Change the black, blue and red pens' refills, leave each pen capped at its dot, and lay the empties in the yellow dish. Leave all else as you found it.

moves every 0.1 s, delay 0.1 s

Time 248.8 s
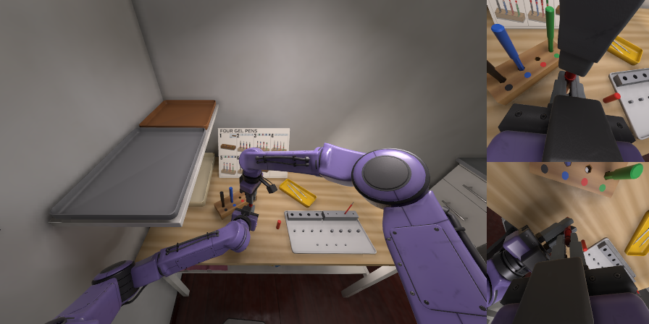C541 R506639352500600500534500594012e563553298 L508655355528550582595500468011e414632279

R501500500500427500500
R501501499500427500500e514520505 L500500500
R500501499500427500500
R500501499499427500500
R500500500499427500500e510521503
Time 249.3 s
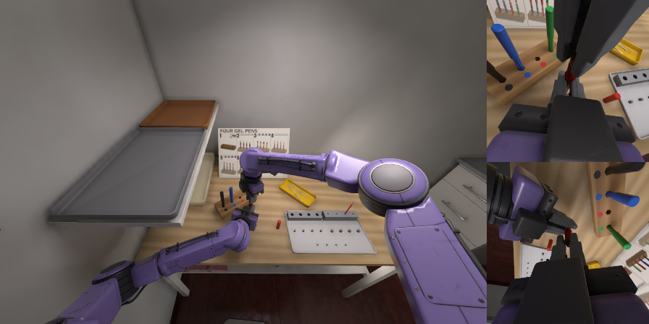C541 R507640352500600500436500577012e568561300 L508656355528550582595500468011e414632279

R500500500499427500500
R500500500500427500500
R501501500500427500500e507520502
R501501500500427500500
R500500500500428500500
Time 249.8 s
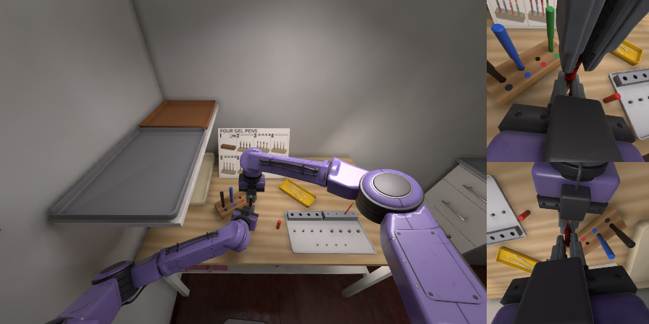C541 R507639352500600500401500483012e571569301 L508656355528550582595500468011e414632279

R500500500500432500500e506518500
R500500500500439500500
R500500500500453500500
R500500500500469500514
R500501500500484500508
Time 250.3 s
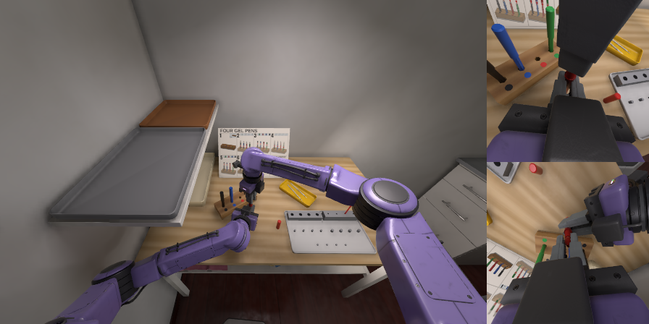C541 R507639352500600500449500414012e573574301 L508655355528550582595500468011e414632279

hold
R500500500500498500500
R500499500500503500500
R500499499500523500500e500497500
R500500499500546500500
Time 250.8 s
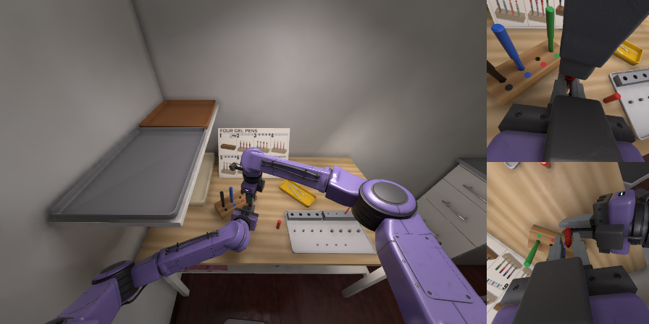C541 R507639352500600500456500410020e573574301 L508655355528550582595500468011e414632279

R500500499500563500500
R500500500500570500500e495484500
R500499500500572500500
R500500500500573500500
R500500500500573500500e492481499
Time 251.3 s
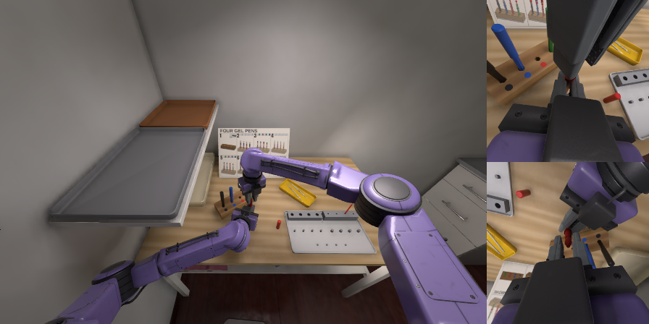C541 R507639352500600500402500478020e571567301 L508655355528550582595500468011e414632279

R500500500500573500500
R500499500500573500500e492483498
R500499500500574500500
R500499500500574500500
R501500500500573500500e489482497
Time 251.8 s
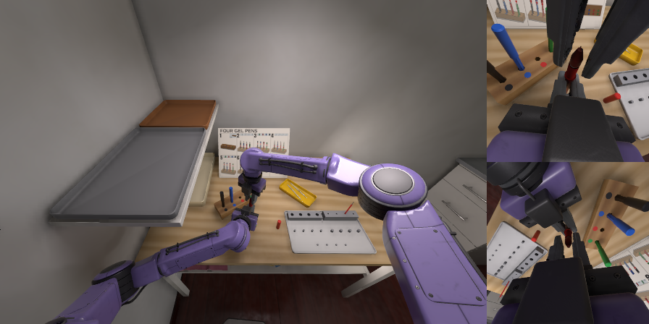C541 R507639352500600500432500573020e568559300 L508655355528550582595500468011e414632279

R500500500500573500500
R500500500500573500500
R500499500500573500500e486482495
R501499500499573500500
R500499499499573500500
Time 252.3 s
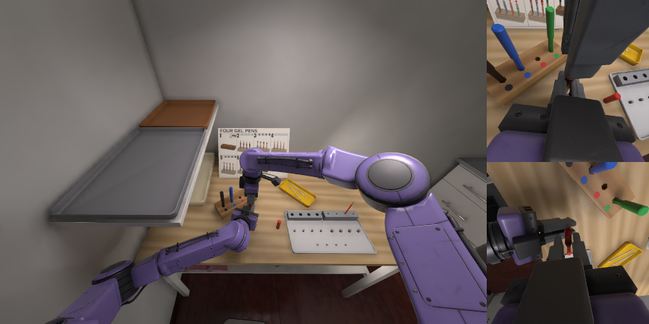C541 R506640352500600500529500596020e562552298 L508655355528550582595500468011e414632279

R500500500500573500500e483484494
R500499500500573500500
R500500500500573500500
R500500500500573500500
R500500500500573500500e479488491
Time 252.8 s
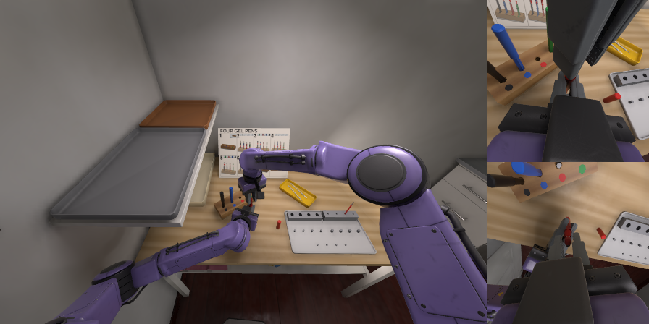C541 R507640352500600500597500523020e554545295 L508656355528550582595500468011e414632279

R500499500500573500500
R500499500500569500500
R501499500500550500500
hold
R500500500500510500500
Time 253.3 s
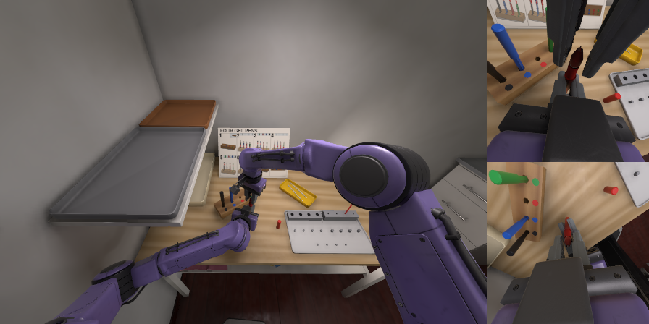C541 R507639352500600500577500436020e547541291 L508655355528550582595500468011e414632279

hold
hold
R500500500
R500500500500500500480
hold
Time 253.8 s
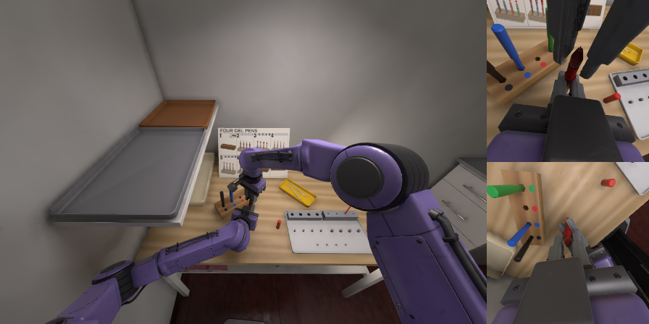C541 R507639352500600500574500433017e546541291 L508655355528550582595500468011e414632279

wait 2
R500499500
R500498500
R500497500500487500500
R500498500500465500500e514503504
R500498500500445500500
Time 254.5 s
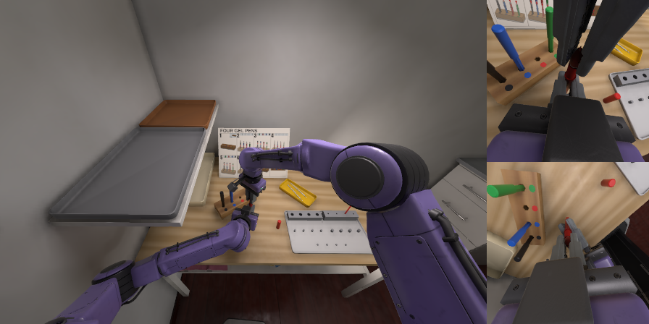C541 R507639352500600500578500438011e547542292 L508655355528549582595500468011e414632279

R501499500500433500500
R501499500500429500500e524512509
R500499500500427500500
R500499500500427500500
R500499500500427500500
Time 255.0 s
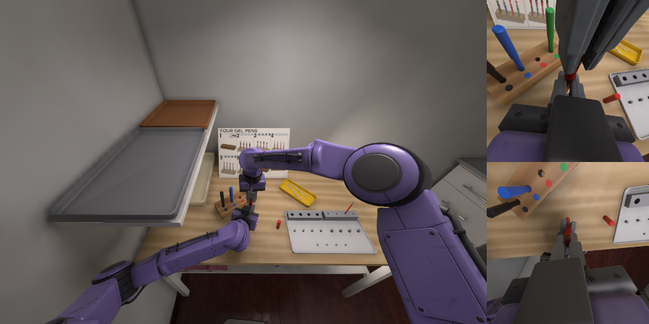C541 R507639352500600500596500528011e556546295 L508655355528549582595500468011e414632279

R500499500500427500500e521517508
R500499500500427500500
R500499500499427500500
R500499500499427500500e517521506
R500499500500427500500
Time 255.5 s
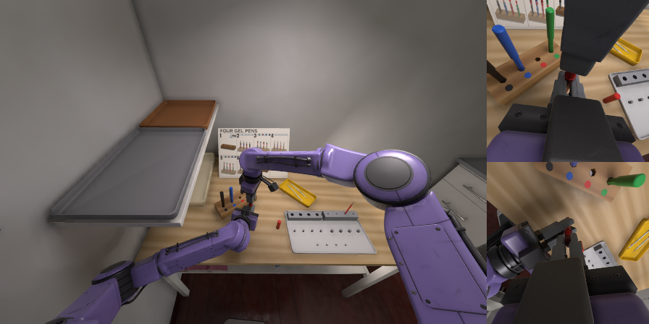C541 R506639352500600500524500597011e563554298 L508655355528549582595500468011e414632279

R500499500500427501500
R501499500500427500500
R500499500500427500500e511518503
R500499500500427500500
R500499500500427500500e510521503
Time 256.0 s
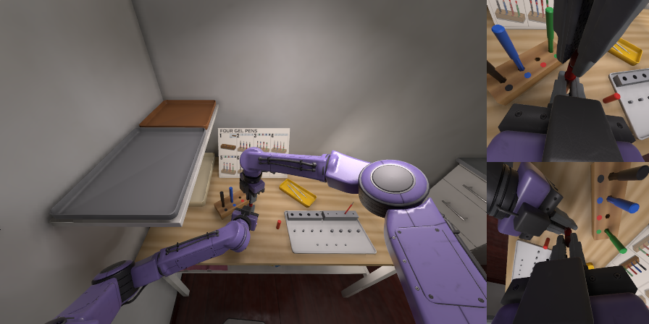C541 R507639352500600500428500570011e569562300 L508655355528550582595500468011e414632279

R500499500500427500500
R500499500500427500500
R500499500500427500500e506519502
R500499499500427500500
R500499499500427500500e507522501
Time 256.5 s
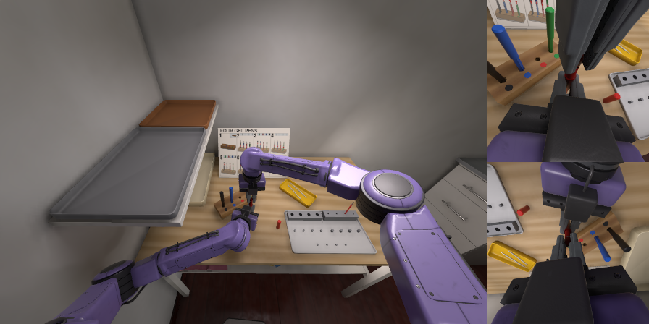C541 R507639352500600500404500473011e572569301 L508655355528550582595500468011e414632279

R500500499500427500500
R500499500500440500500
R500497500500462500500
R500496500
hold
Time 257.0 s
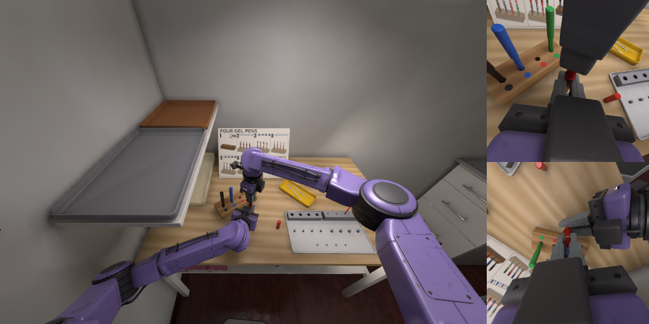C541 R507639352500600500455500411011e573574301 L508656355528550582595500468011e414632279

hold
hold
hold
R500492500
R500484500
R502476501499501500500
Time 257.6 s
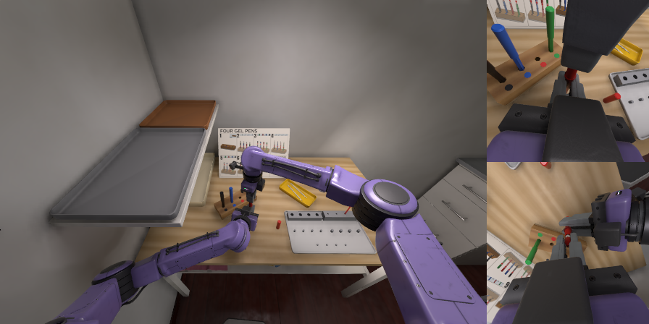C541 R507637352500600500457500410011e573573301 L508656355528550582595500468011e414632279

R507473503499505500500
R518480509499515500500e509491497
R530490515500526500500
R542499521500536500500
R549504526500543499500
